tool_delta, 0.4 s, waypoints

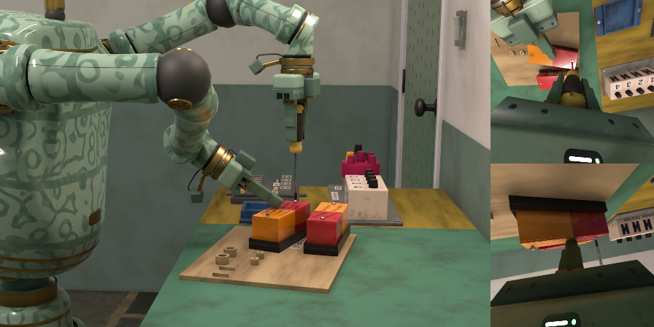R 60 326 1423, 83 56 1, -1 0 100, 0. L 102 201 1472, 1 100 0, 53 0 85, 30. Base. Camera 414, 0 17 98, 100 0 0

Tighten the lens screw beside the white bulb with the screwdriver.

R508499505500503500500 L499501503500501405490 B500500500
